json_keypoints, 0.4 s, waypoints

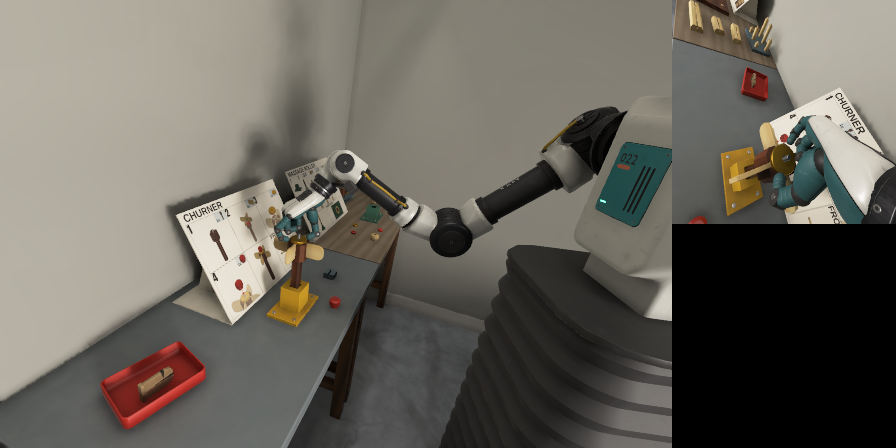R 593 -239 205, 1 1 -100, 86 51 2, 30, tips 15 16 107, 16 77 107, 6 45 63, -10 42 56, -22 42 51. Base. Camera 475 471 563, 3 -92 -38, -99 -8 11
{"arm": {"points": [591.4, -240.9, 324.7, 571.2, -251.9, 204.3, 614.0, -226.4, 205.1], "thumb": [15.2, 15.9, 106.9], "index": [16.5, 76.7, 107.2], "middle": [6.1, 44.8, 62.6], "ring": [-9.9, 41.7, 56.4], "little": [-21.8, 41.7, 51.1]}, "base": [0.0, 0.0, 0.000]}

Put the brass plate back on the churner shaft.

{"arm": {"points": [591.5, -241.6, 333.0, 570.6, -252.8, 212.6, 614.6, -226.6, 213.4], "thumb": [16.1, 14.0, 107.0], "index": [16.6, 76.5, 107.2], "middle": [6.1, 44.8, 62.5], "ring": [-10.0, 41.5, 56.3], "little": [-21.1, 40.8, 51.8]}, "base": [-0.1, -0.1, 0.000]}
